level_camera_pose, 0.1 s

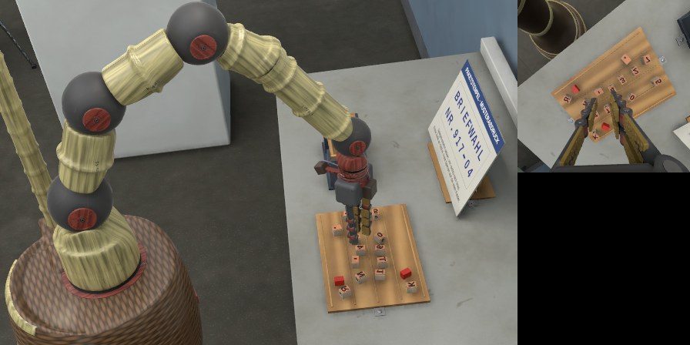R 61 1282 1274, 0 100 1, 51 0 86, 26. Camera 1385, -8 64 76, 99 13 0
R515821568500600501551500586026

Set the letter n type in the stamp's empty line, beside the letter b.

R515825558500600500574500567026
